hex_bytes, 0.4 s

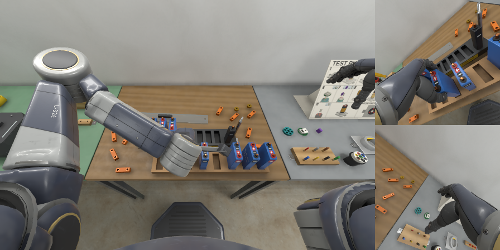R 494 303 345, 1 100 0, -1 0 100, 96, tips 15 -12 123, 21 106 124, 4 106 125, -13 107 122, -28 104 102. L 1 476 231, 0 100 0, 0 0 -100, 64, tips 15 -7 125, 24 -86 125, 6 -87 125, -10 -41 58, -22 -41 53. Base. Head 0 54. Camera 626, 0 81 58, 100 0 0

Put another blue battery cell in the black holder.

8048027FF80080080000080080080080080080080080080080080080080080080073246970B8008008007B48008008008008008008008008008017F67F47FC7F67ED800800800800800
